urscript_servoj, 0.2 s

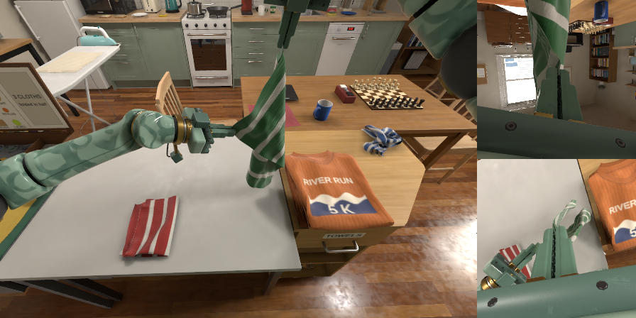R joints 110 11 -65 58 124 -133 -81, 609 -96 1277, 33 6 -94, -9 -99 -9, 1. L joints 70 40 -72 101 -103 30 142, 561 24 1070, 42 -83 -36, 90 35 24, 2. Torso joints 359. Base. Head 0 46. Camera 140 0 1397, 70 0 -72, 0 -100 0
servoj([1.9192, 0.1969, -1.1280, 1.0184, 2.1608, -2.3266, -1.4080]) # right
rq_move(252) # right
servoj([1.2197, 0.7032, -1.2536, 1.7574, -1.7933, 0.5252, 2.4844]) # left
rq_move(251) # left
set_torso([0.359])
set_base([0.000, 0.000, 0.0000])
set_head([0.0016, 0.7998])

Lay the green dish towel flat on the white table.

servoj([1.9229, 0.2138, -1.1558, 1.0483, 2.1524, -2.2959, -1.2860]) # right
rq_move(255) # right
servoj([1.2646, 0.7290, -1.2719, 1.7789, -1.8618, 0.5741, 2.5244]) # left
rq_move(255) # left
set_base([0.000, 0.000, -0.0002])
